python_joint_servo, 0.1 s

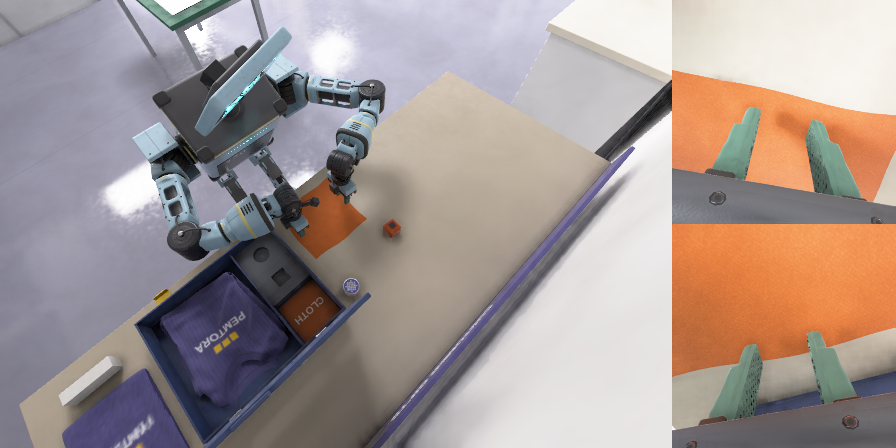R joints 124 21 -89 100 90 -91 -8, 490 -49 838, 0 -1 -100, 100 -5 0, 39. L joints 125 39 -91 108 91 -90 156, 496 162 837, 0 0 -100, 100 -6 0, 39. Torso joints 305. Base. Camera 991 -219 1850, -37 25 -89, 66 75 -6
right.servo_j([2.162, 0.369, -1.554, 1.749, 1.576, -1.593, -0.136])
right.gripper.move(0.039)
left.servo_j([2.182, 0.680, -1.583, 1.881, 1.593, -1.570, 2.717])
left.gripper.move(0.039)
torso.move(0.305)
base.move(0.000, 0.000, 0.000)

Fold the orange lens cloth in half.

right.servo_j([2.131, 0.380, -1.571, 1.766, 1.543, -1.572, -0.126])
left.servo_j([2.149, 0.673, -1.596, 1.882, 1.558, -1.544, 2.725])
